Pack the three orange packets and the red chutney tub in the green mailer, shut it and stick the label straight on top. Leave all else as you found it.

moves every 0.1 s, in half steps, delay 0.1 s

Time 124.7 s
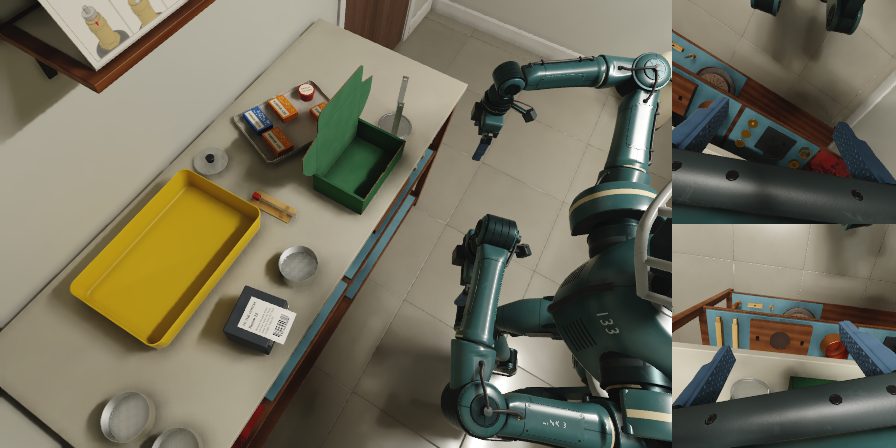C561 R608728446500600501481501402110e683667447 L584727347500600500480500402110e568689275

hold
R507504494503500510500
R515508484504500523500
R522510477506500533500
R523512475505500535500
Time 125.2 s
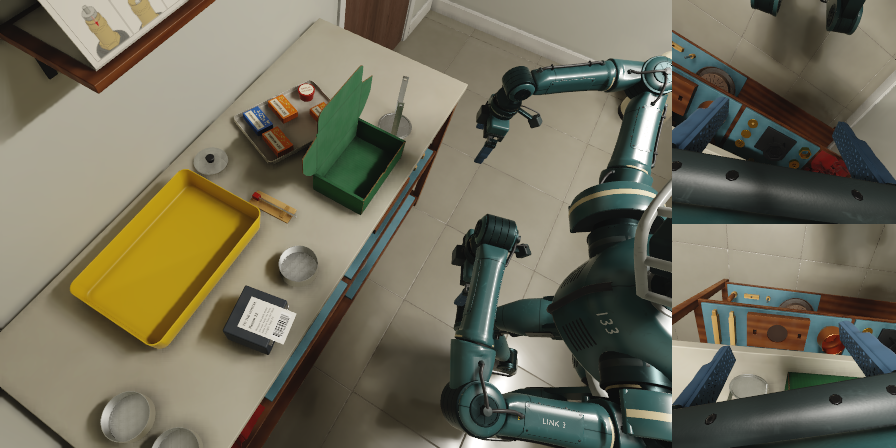C561 R610729444489599502481500402110e689668446 L584727347500600500480500402110e568689275

R519510480505500526500
R510504491502500512500
hold
hold
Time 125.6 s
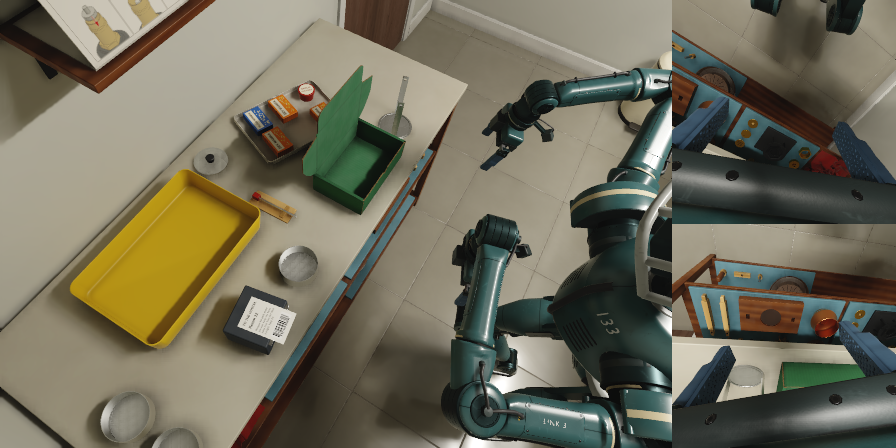C561 R613730440474596505481500402110e702667439 L584727347500600500480500402110e568689275

hold
Re500514506
Re501538518
Re504554523
Re501558524
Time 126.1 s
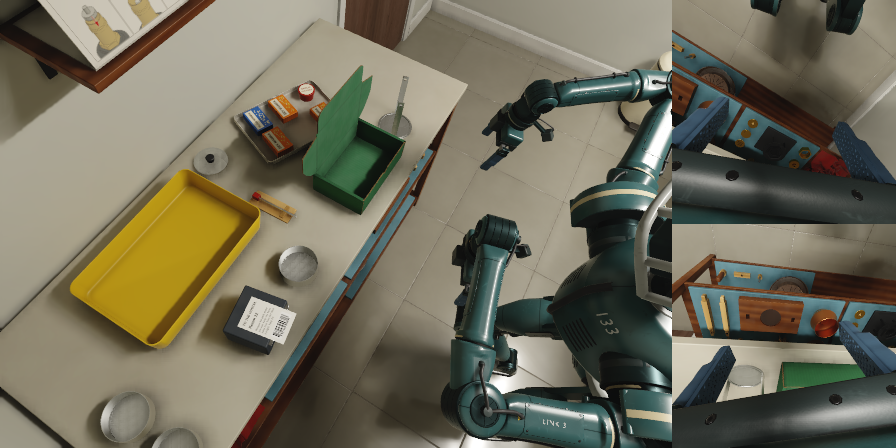C561 R613730440474597505481500402110e702673442 L584726347500600500480500402110e568689275

Re498556521
Re497552518
R503502499e494550515
Re493544512
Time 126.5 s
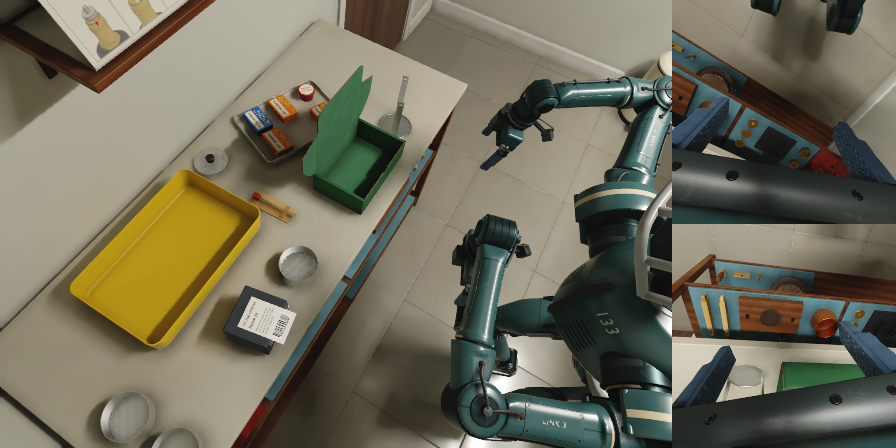C561 R613730440474596505481500402110e702682445 L584727347500600500480500402110e568689275

Re491542511
Re492536510
Re490536509
Re493534508
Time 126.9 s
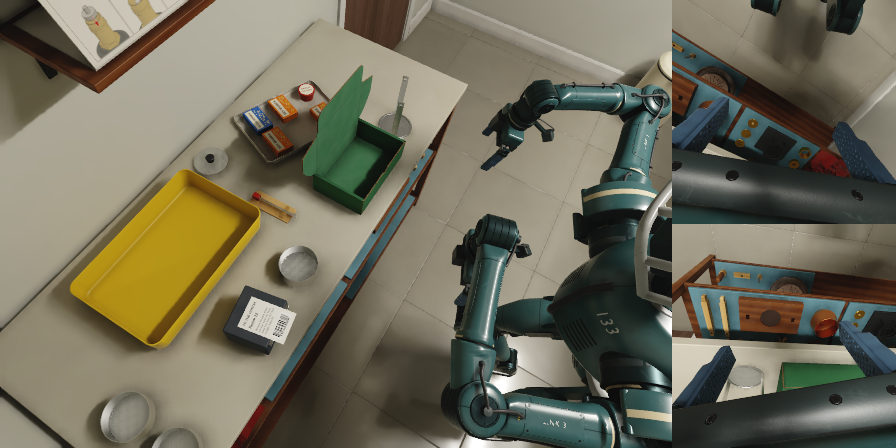C561 R613730440474596505481500402110e700691448 L584726347500600500480500402110e568689275

Re491532507
R500502500498500499500e489526506
Re491520505
R500500500
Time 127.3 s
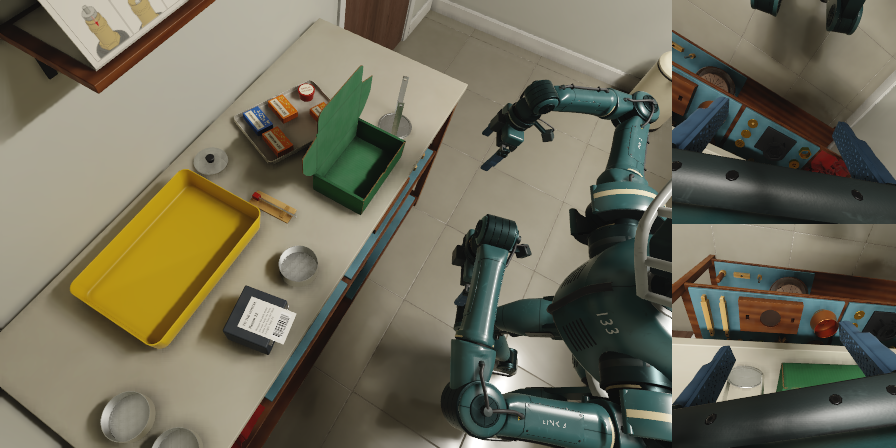C561 R613730440475597505481500402110e698698449 L584727347500600500480500402110e568689275

hold
hold
R480516490
R461532480
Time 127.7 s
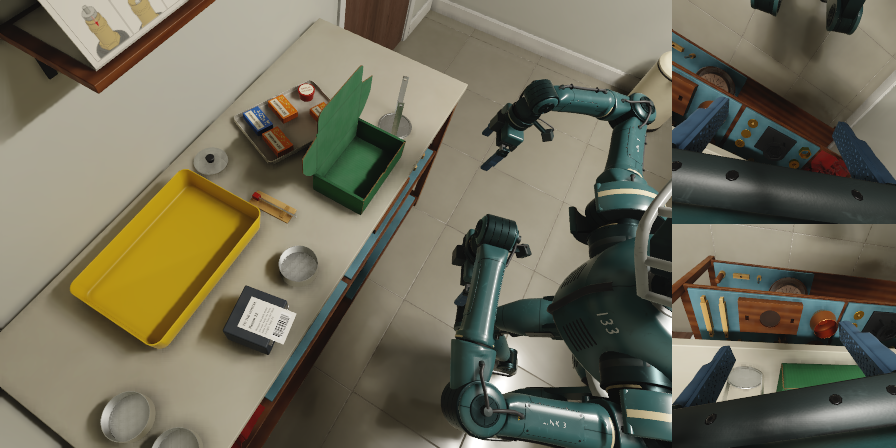C561 R612730440474597505481500402110e697699450 L584727347500600500480500402110e568689275

R448542473
R445544471
R442546468
R445544471
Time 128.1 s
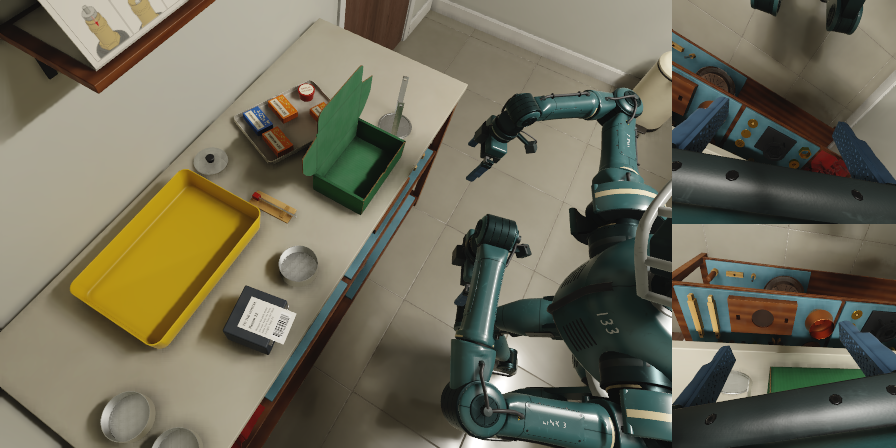C561 R603738435475597505481500402110e689698453 L584727347500600500480500402110e568689275

R466528482
R488510493502500501500
hold
hold
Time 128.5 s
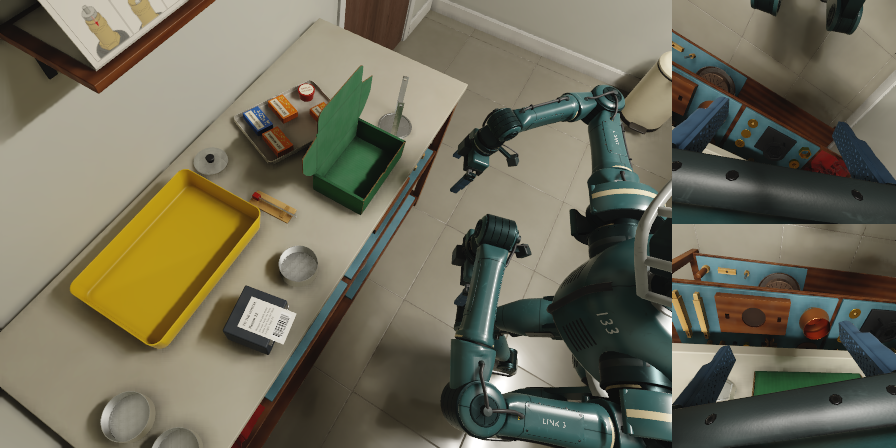C561 R595744431474597505482500402110e680699455 L584727347500600500480500402110e568689275

hold
R502492501e500494500 L500494500e500494500
R500480500e500482500 L500480500e500482500
R500468500e500468500 L500466500e500466500
R500458500e500460500 L500456500e500458500
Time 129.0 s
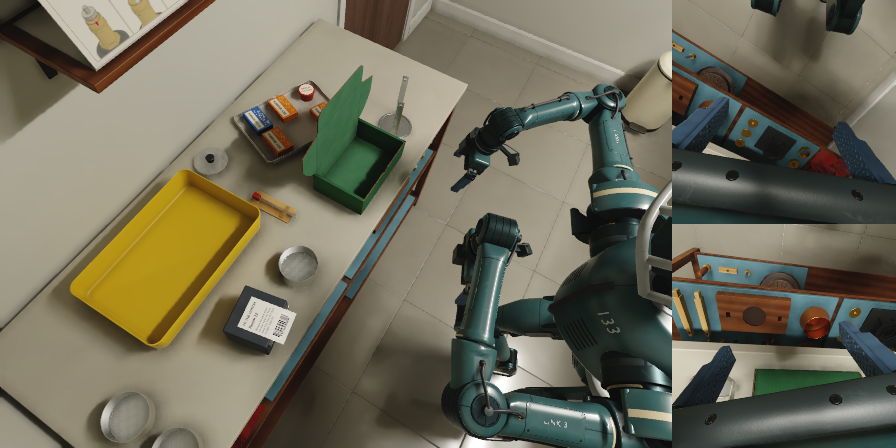C561 R595741431474596505482500402110e680695455 L584724347500600500480500402110e568685275

R500446500e498456499 L500448500e502452501
R500450500e498458499 L500452500e500454500
R500458500e500460500 L500458500e500458500
R500460500e500460500 L500460500e500460500
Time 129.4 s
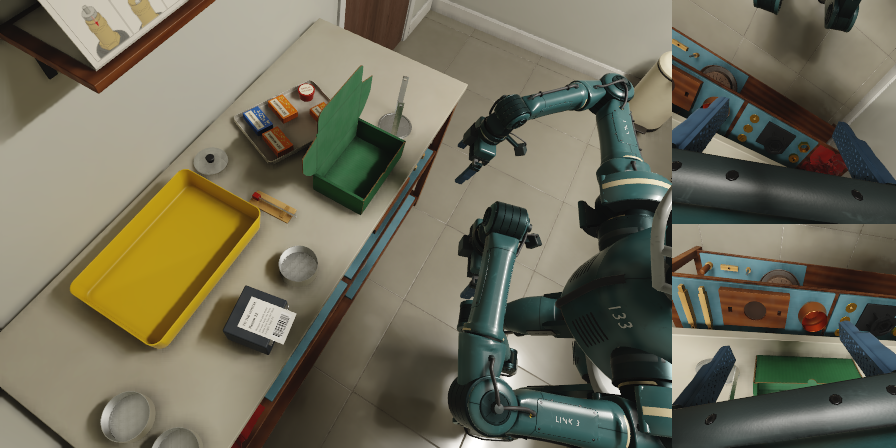C561 R596731431474597505482500402110e679686455 L584713347500600500480500402110e568675275

R500460500e500460500 L500460500e500460500
R500462500e500460500 L500462500e500462500
R500462500e500458500 L500462500e500460500
R500458500e500458500 L500458500e500458500
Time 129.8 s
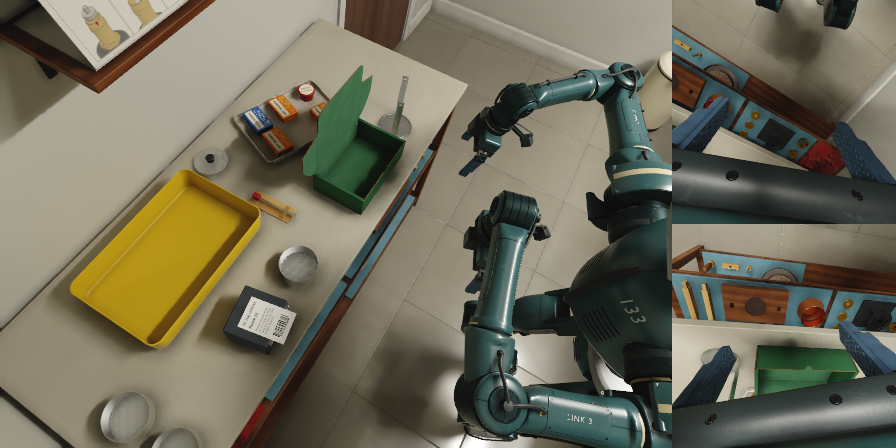C561 R595724431474597505482500402110e679680455 L584706347500600500480500402110e568669275

R500458500e500458500 L500460500e500460500
R500458500e500458500 L500458500e500460500
R500460500e500458500 L500460500e500460500
R500462500e500458500 L500460500e500458500
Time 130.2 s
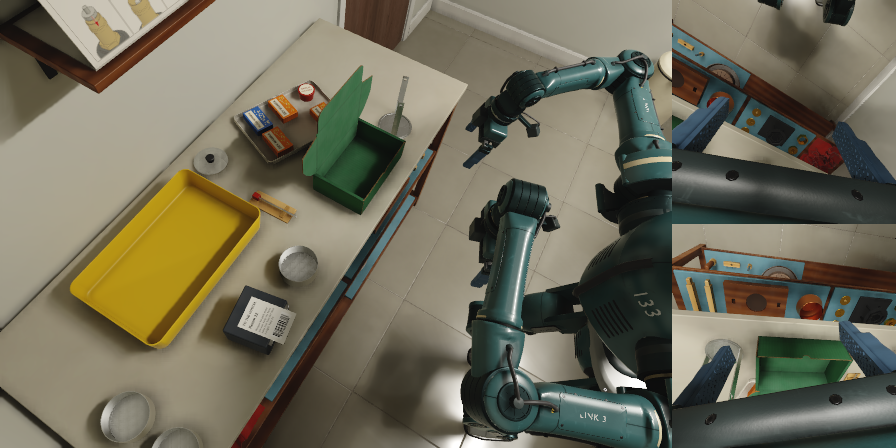C561 R595715431474596505482500402110e679671455 L584697347500600500480500402110e568660275

R500468500e500460500 L500468500e500462500
R500480500e500468500 L500480500e498474499
R500492500
hold
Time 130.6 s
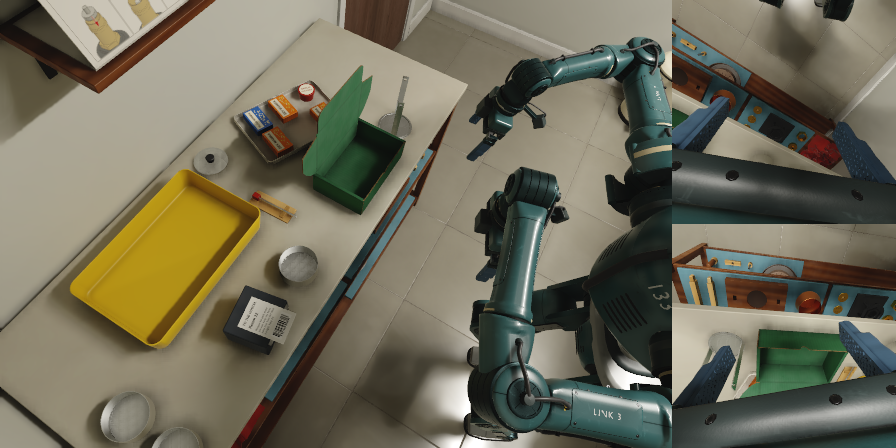C561 R595708431474596505482500402110e680663455 L584690347500600500480500402110e568653275

hold
hold
hold
B500500501
B500497505
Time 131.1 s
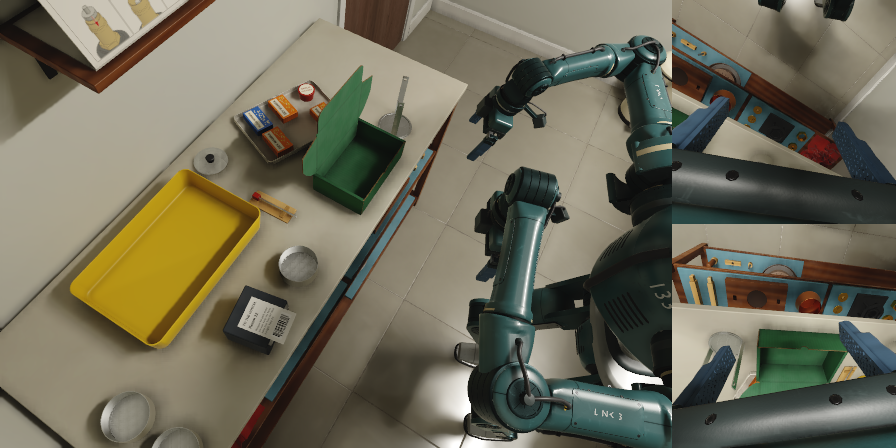C561 R595708431474596505482500402110e680662455 L584690347500600500480500402110e568653275

B500493512
B501489520
B501485528
B501480535
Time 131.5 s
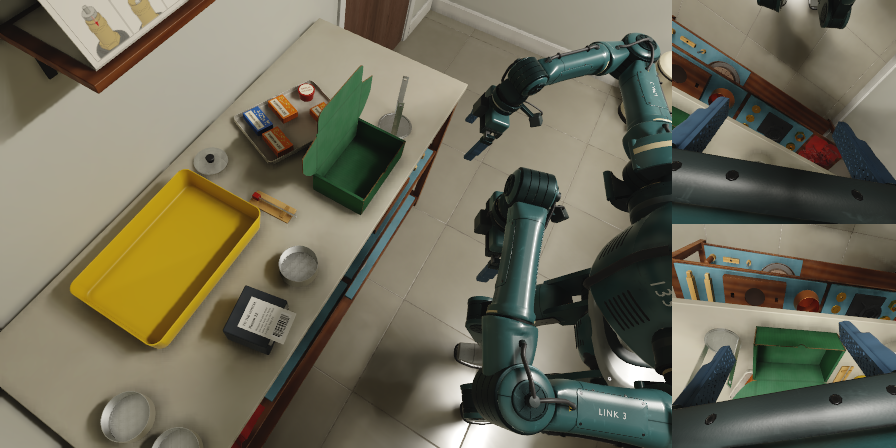C561 R592708431474596504485500401110e676662458 L583690347500600500484500401110e570653274

B501477542
B502473548
B503471553
B503468558
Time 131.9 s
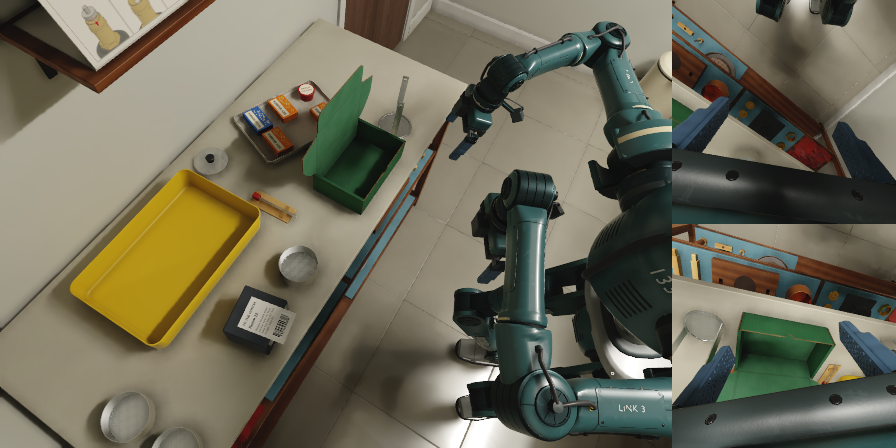C561 R581708431474596501497500400110e660662467 L582690346500600500495500400110e577653272

B503465563
B503463566
B504463569
B504462570
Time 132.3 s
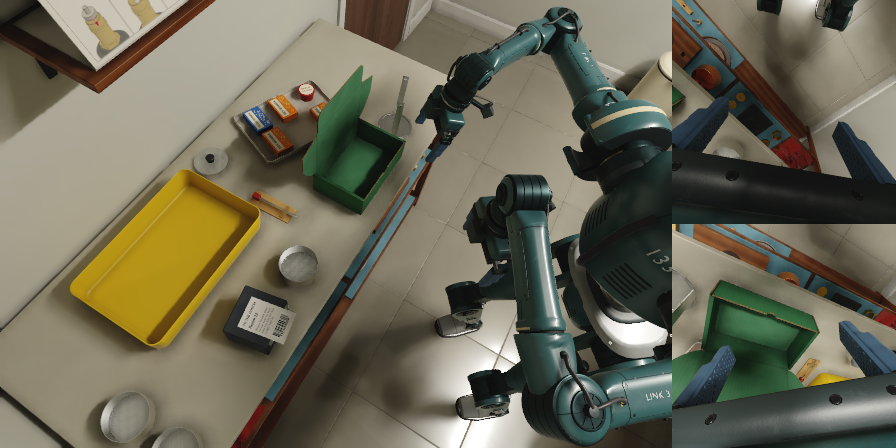C561 R561708427474596496517500402110e627662480 L579690344500600500516500401110e591653271

B504462571
B504461571
B504461570
B503463567
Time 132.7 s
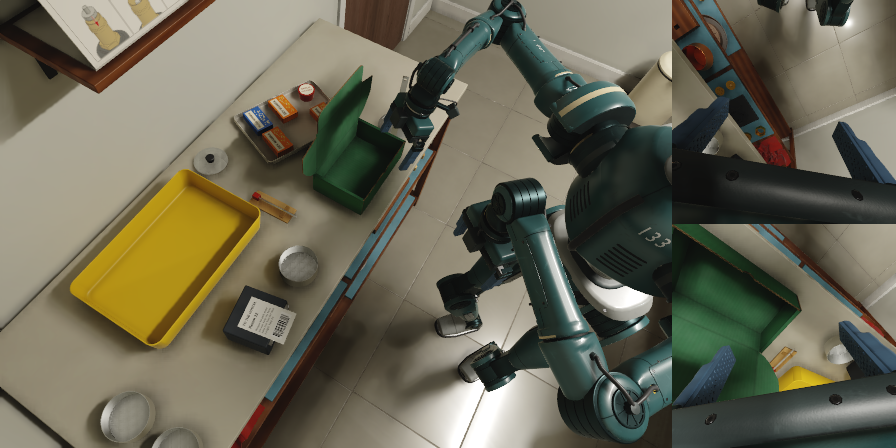C561 R544708420475597491535500406110e603662484 L577690342500600500534500406110e601653272

B503465565
B503467562
B503469557
B502471551
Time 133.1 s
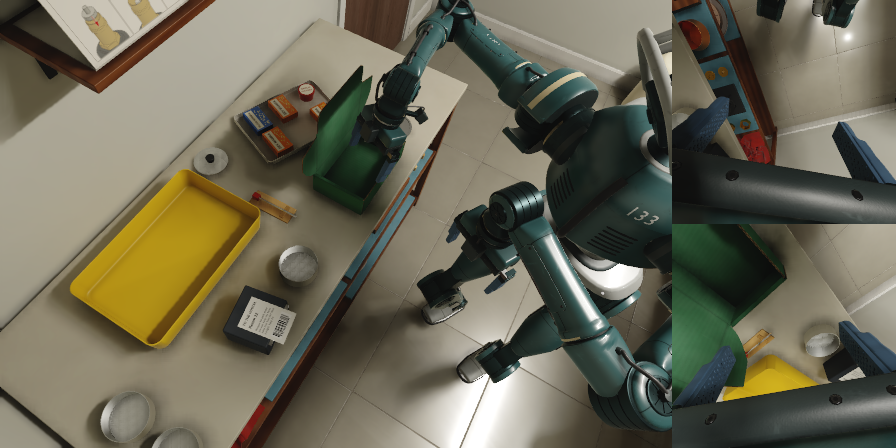C561 R526708408478597486555500416110e567662483 L576690339500600500554500416110e615653276

B502474546
B501478541
B501482533
B501486525
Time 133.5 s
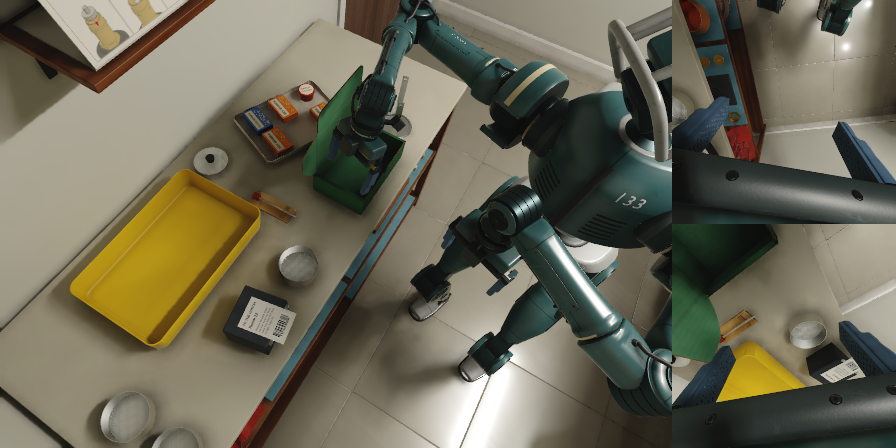C561 R517708400480597483564500423110e552662480 L575690338500600500563500423110e620653279

B501490518
B500494511
hold
hold
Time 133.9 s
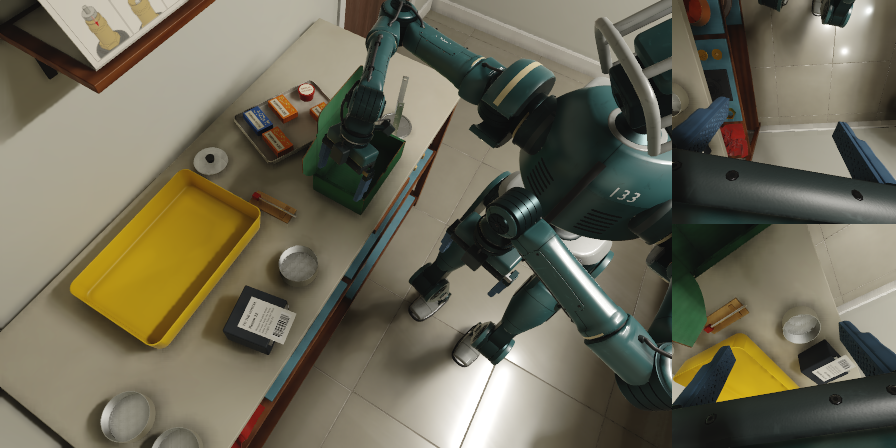C561 R513708395481597482569500427110e544662478 L574690337500600500568500426110e623653281

hold
hold
R465488523503494499460
R429478547503486497460
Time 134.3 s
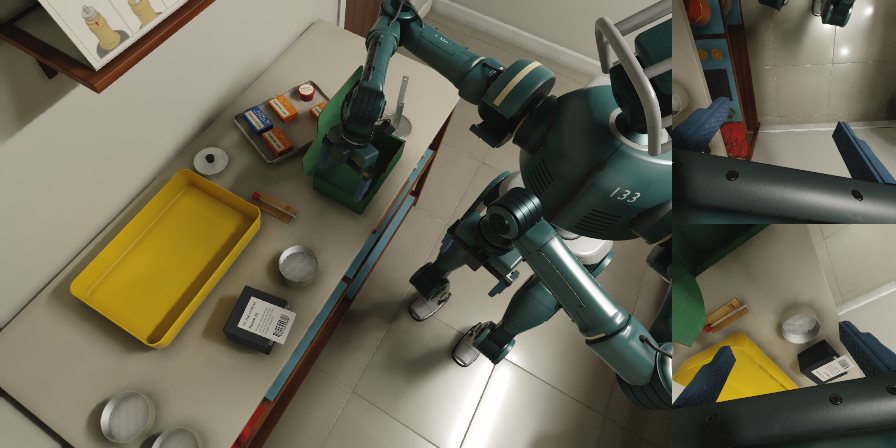C561 R513708396481597482569500428110e544662478 L575690337500600500568500426110e623653281

R413474560505480498461
R414474558505476498500
R418476560505474498500
R420480565505474498500
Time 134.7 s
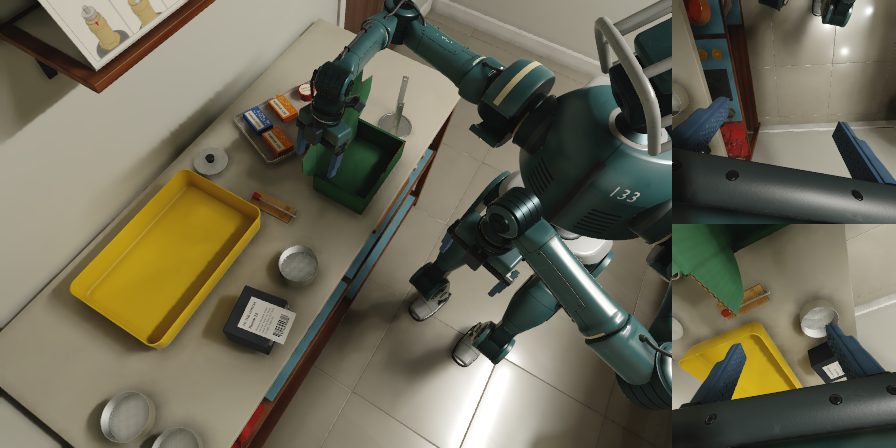C561 R497703407485597484577501437081e545662479 L575690337500600500568500426110e623653281

R424486571504472500500
R430492577503472499500
R448504587503470499500
R466516594503470499500
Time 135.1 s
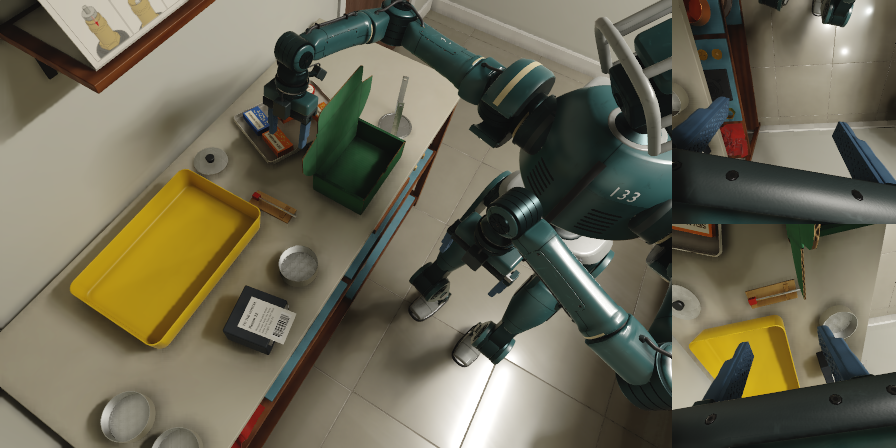C561 R481700421490598484588501453069e543662477 L575690337500600500568500426110e623653281

R491530598503468499500
R512542593502468501500
R529548589502468501500e546498540
R538550587500466500500e550498537
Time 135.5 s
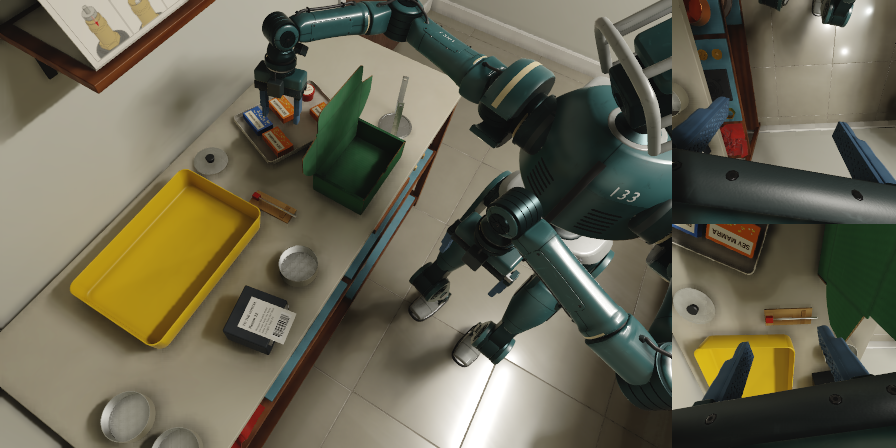C561 R479707444496599484597500478069e551661484 L575690337500600500568500426110e623653281

R544552584500464500500e552500536
R547552581500466500500
R548552580500464500500
R546552583498462499500
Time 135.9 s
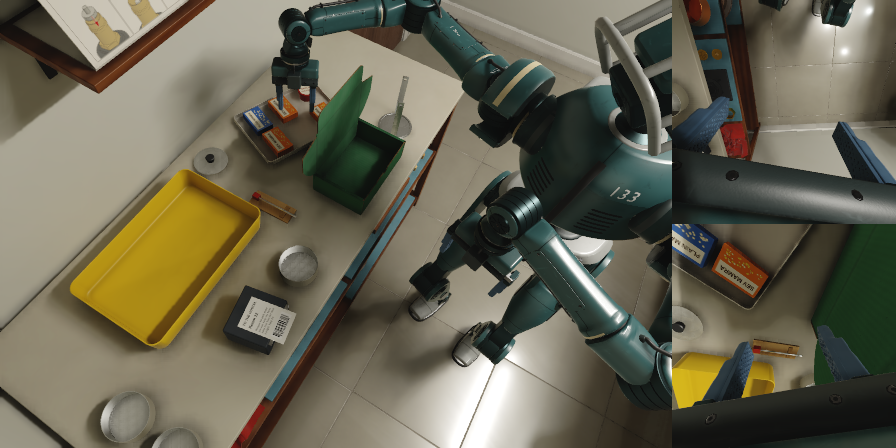C561 R487717459500599483600500500069e559661489 L575690337500600500568500426110e623653281

R544552584498462499500
R544550584498462499500
R541550586497462501500
R537550586496460500500
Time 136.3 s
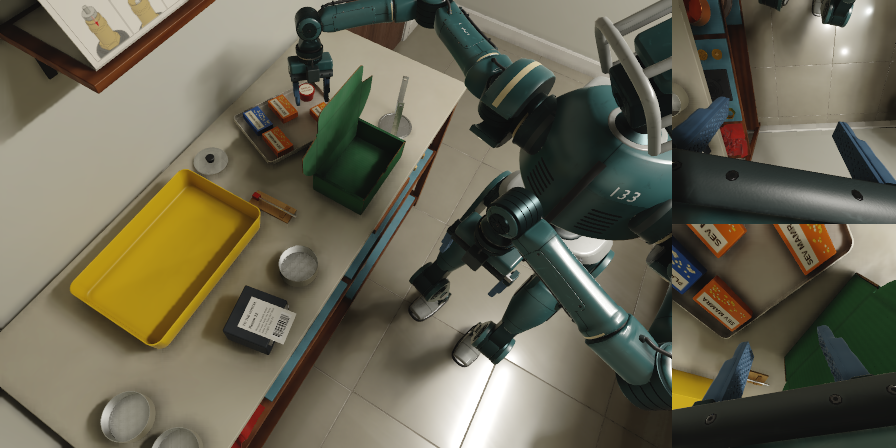C561 R498729480507598483595499531069e569660494 L575690337500600500568500426110e623653281

R531554584497460501500
R524556574497464501500
R514536545497478501500
R505512515
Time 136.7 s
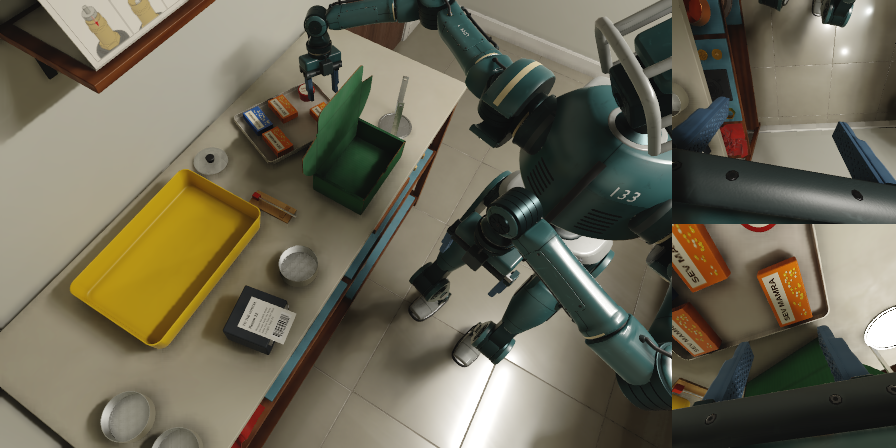C561 R504739495511598482585500553069e569662494 L575690337500600500568500426110e623653281

R499500502502498501500
R500500500
hold
R501506498
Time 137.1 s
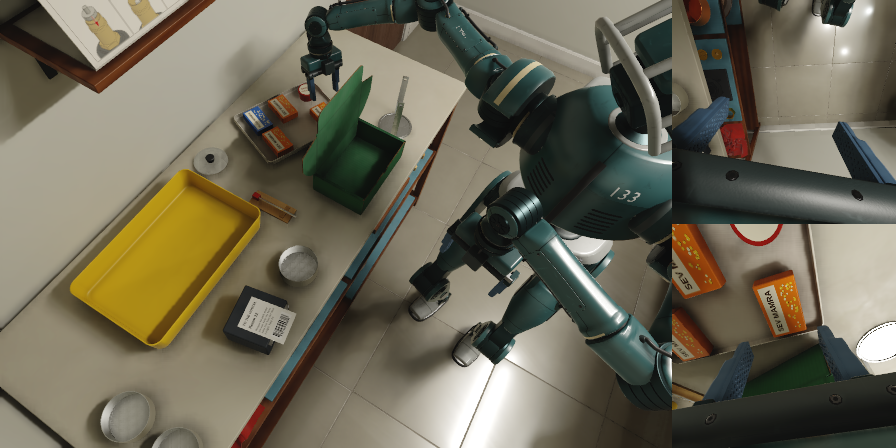C561 R504741497511598483583500556069e568663494 L575690337500600500568500426110e623653281

R503542493500494500500
R506580490500490500500
R504588491500492500500
R501574496
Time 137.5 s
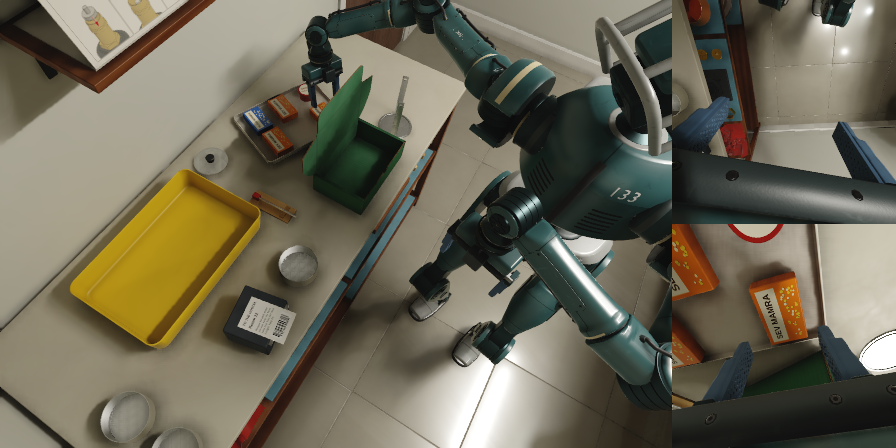C561 R505749496512598483581500559069e566664493 L575690337500600500568500426110e623653281

R501554498
R500538500
R500522500
hold
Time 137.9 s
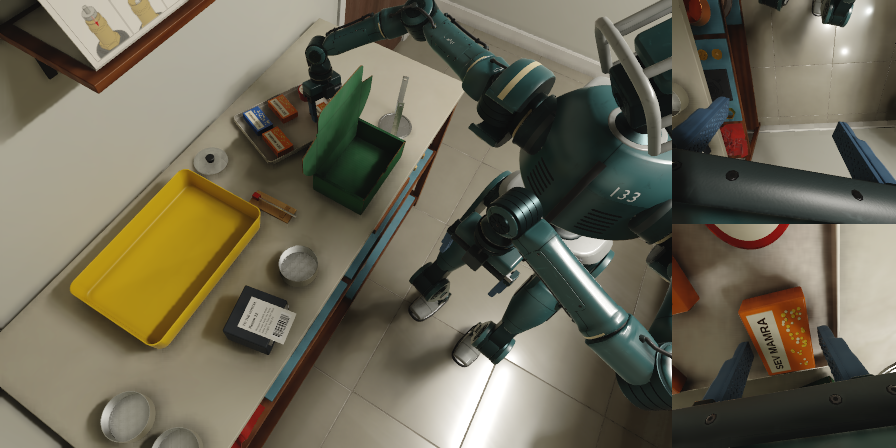C561 R506762495513598483580500560069e561668490 L575690337500600500568500426110e623653281

hold
R500498500500500500497
R500500500
R499500502500500500497
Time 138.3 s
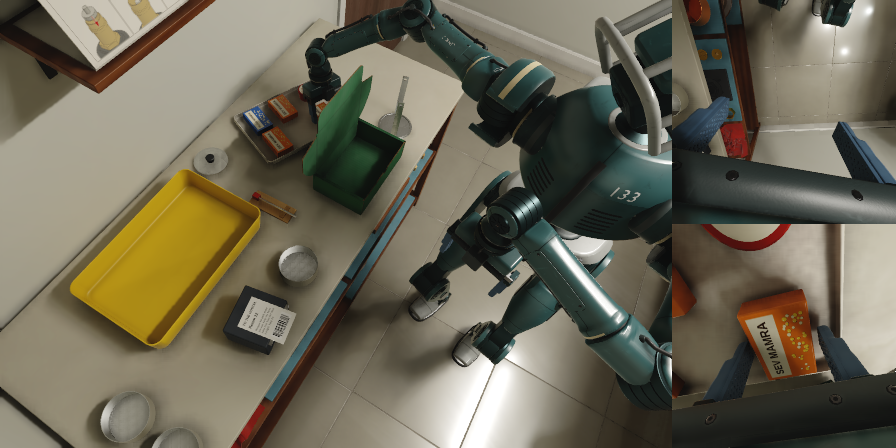C561 R505763495512598483580500560066e560668490 L575690337500600500568500426110e623653281

hold
R500500500500500500497
hold
R500500500500500500497
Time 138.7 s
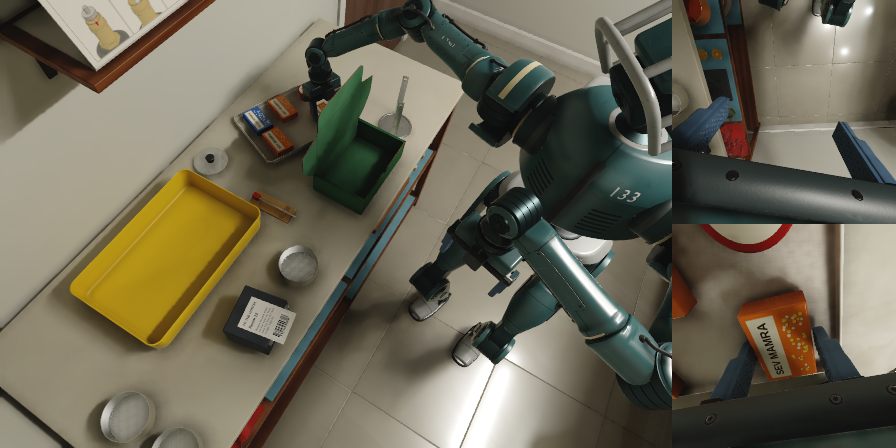C561 R505763495512598483580500560060e560668490 L575690337500600500568500426110e623653281

hold
R500500500500500500497
hold
hold
R501468498500502500497
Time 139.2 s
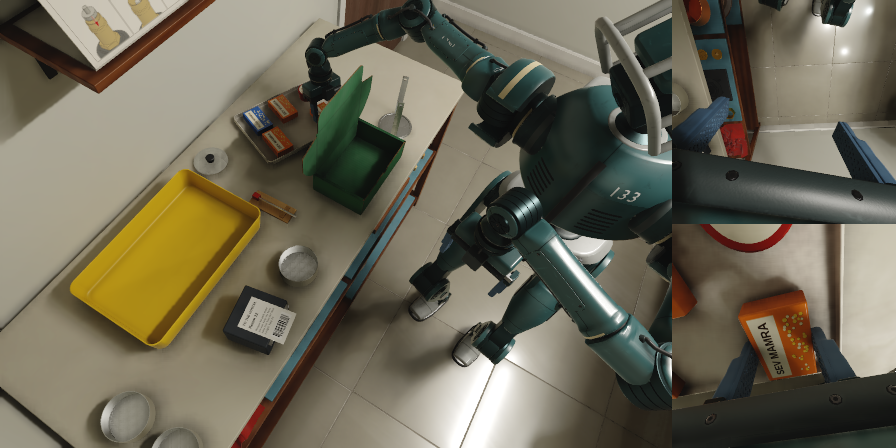C561 R505763495512598483580500560055e560668490 L575690337500600500568500426110e623653281

R499434497502508501500e541484521
R493406497507528505500
R484394491511546509500
R482388486511554511500
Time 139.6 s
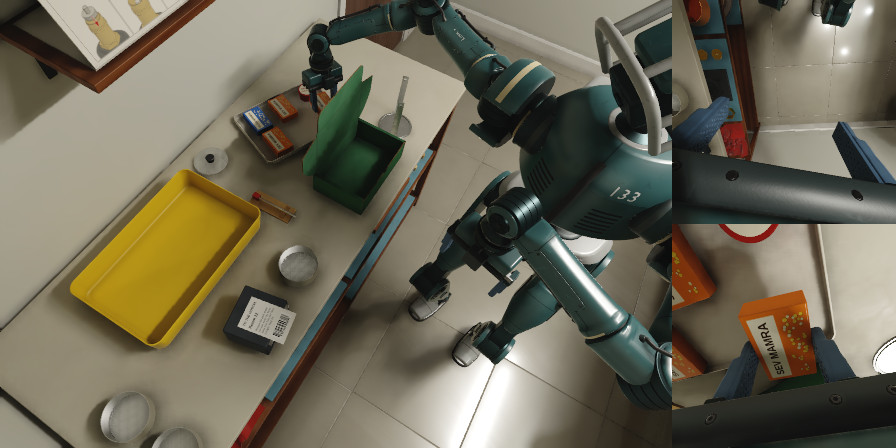C561 R504748494508599485587501549055e567665493 L575690337500600500568500426110e623653281

R482388480508554512500
R486390475506554511497
R489390470504554510500e536476508
R492392467502552512500
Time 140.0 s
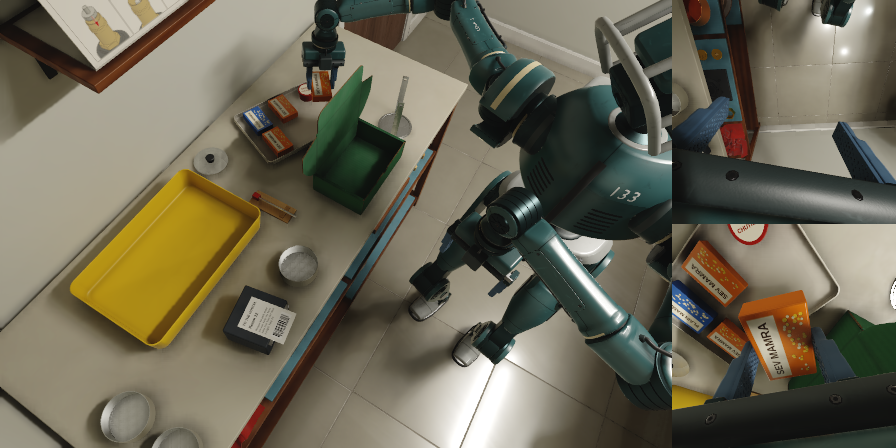C561 R501724490494599492599507512055e577657497 L575690337500600500568500426110e623653281

R496396462500550511500
R503398456498550510500
R509400452496550509500
R514404445494548509500
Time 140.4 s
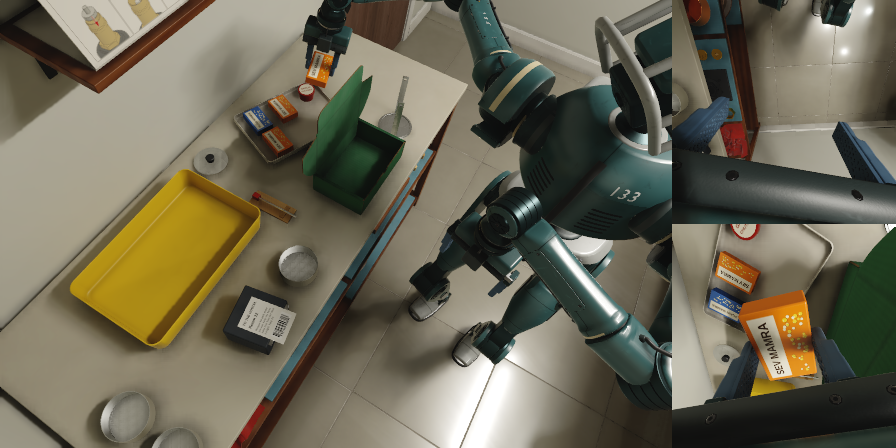C561 R500699480481598497594517471055e585650497 L574690337500600500568500426110e623652281

R520412439494546509500
R528420430492546510500e513486499
R538432422491540507500e509492499
R548452414492526503500
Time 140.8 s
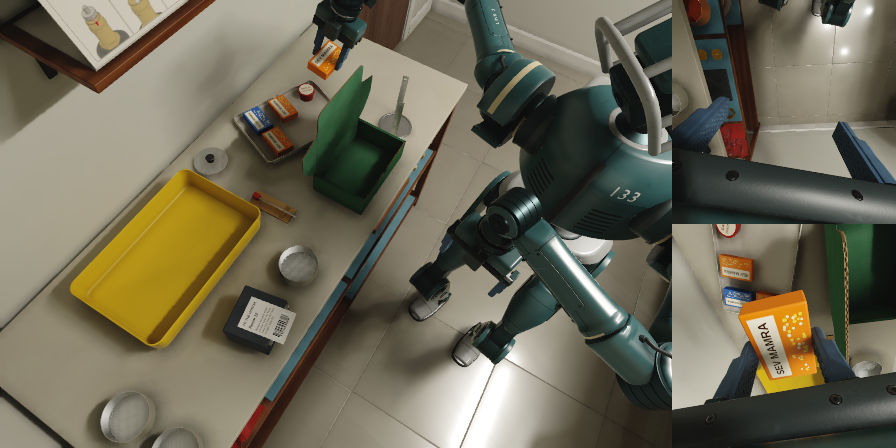C561 R505684468474597499580521444055e587647497 L575690337500600500568500426110e623652281

R554476410
R558506409497500497500
R559532414
R553560422495496496500
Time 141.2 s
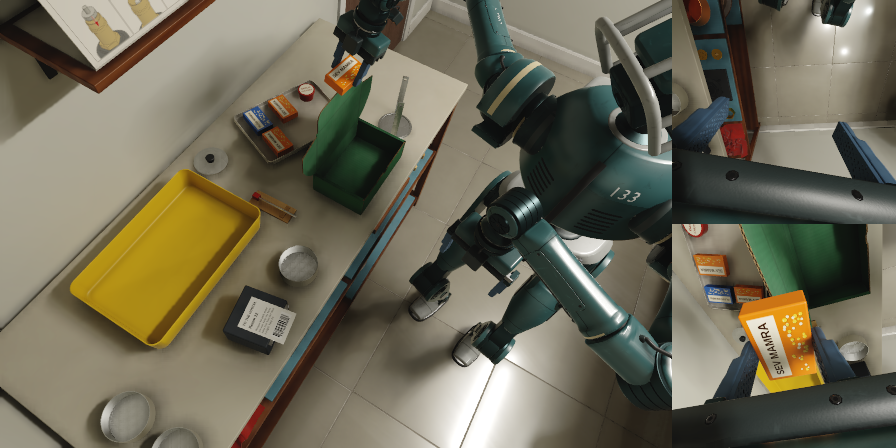C561 R518682447474596499576520438055e588645497 L575690337500600500568500426110e623652281

R547580433493496495500
R536596448494494493500
R525602458494494493500
R515608469492494493500e481510499
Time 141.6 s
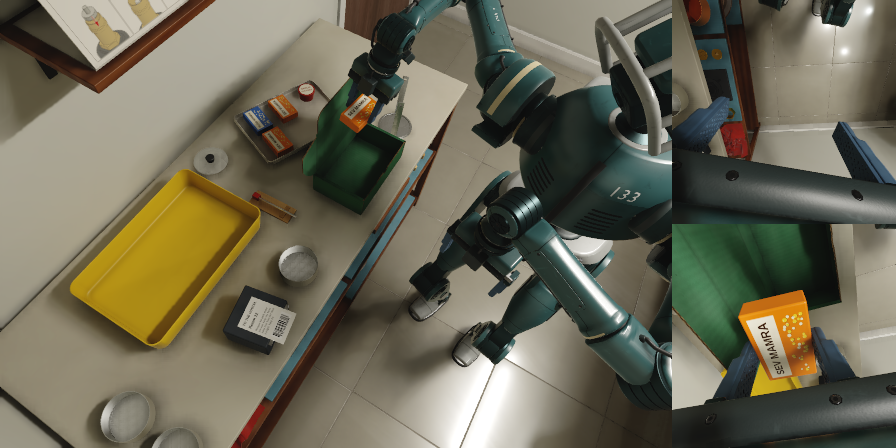C561 R526698436477597495579515440055e587646497 L575690337500600500568500426110e623652281

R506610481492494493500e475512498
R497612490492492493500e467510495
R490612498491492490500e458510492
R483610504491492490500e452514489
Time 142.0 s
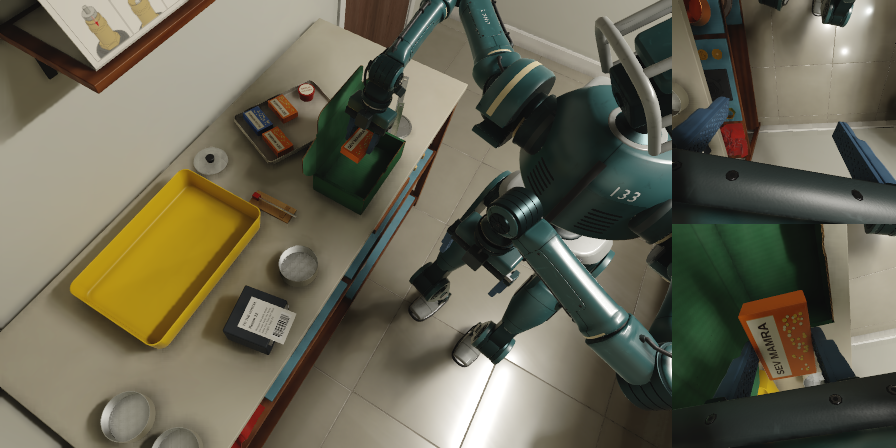C561 R527722432483598488582507444055e582647496 L575690337500600500568500426110e623652281

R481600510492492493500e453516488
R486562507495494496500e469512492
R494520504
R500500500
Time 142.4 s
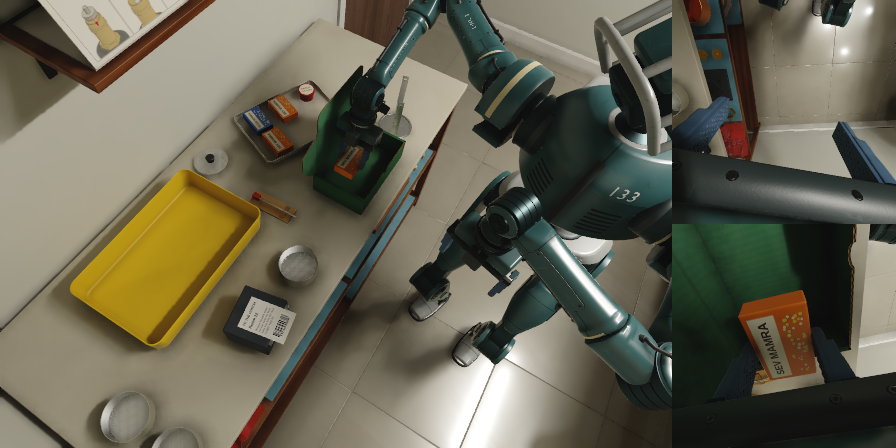C561 R524739433489598482585500448055e573650494 L574690337500600500568500426110e623652281

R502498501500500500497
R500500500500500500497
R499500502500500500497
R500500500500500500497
